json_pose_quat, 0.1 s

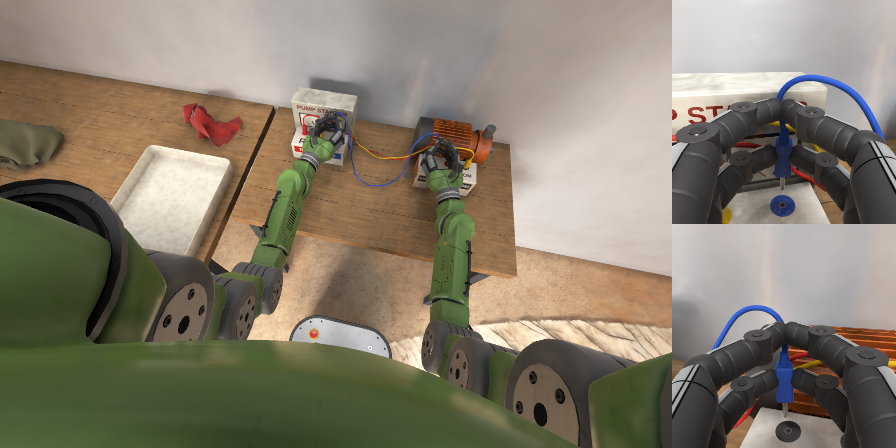R 692 -157 148, 97 25 5, 25 -97 1, 0, tips 19 -3 146, 18 6 147, -18 11 146, -18 -11 146. L 723 156 145, 97 -24 2, -24 -97 1, 0, tips 18 3 146, 18 -7 147, -18 -11 145, -18 11 145. Base. Camera 102 13 772, 41 9 -91, 22 -98 0
{"right": {"position": [0.692, -0.157, 0.148], "rotation": [0.089, -0.682, -0.089, -0.720], "gripper": 0.000, "thumb": [0.019, -0.003, 0.146], "index": [0.018, 0.006, 0.147], "middle": [-0.018, 0.011, 0.146], "ring": [-0.018, -0.011, 0.146]}, "left": {"position": [0.723, 0.156, 0.145], "rotation": [0.090, 0.695, -0.083, 0.708], "gripper": 0.000, "thumb": [0.018, 0.003, 0.146], "index": [0.018, -0.007, 0.147], "middle": [-0.018, -0.011, 0.145], "ring": [-0.018, 0.011, 0.145]}, "base": [0.000, 0.000, 0.000]}

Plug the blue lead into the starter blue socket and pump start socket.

{"right": {"position": [0.694, -0.158, 0.144], "rotation": [0.086, -0.683, -0.086, -0.720], "thumb": [0.019, 0.030, 0.122], "index": [0.018, -0.040, 0.108], "middle": [-0.018, -0.033, 0.113], "ring": [-0.018, 0.033, 0.113]}, "left": {"position": [0.723, 0.156, 0.141], "thumb": [0.018, -0.029, 0.123], "index": [0.018, 0.038, 0.110], "middle": [-0.018, 0.031, 0.114], "ring": [-0.018, -0.031, 0.115]}}
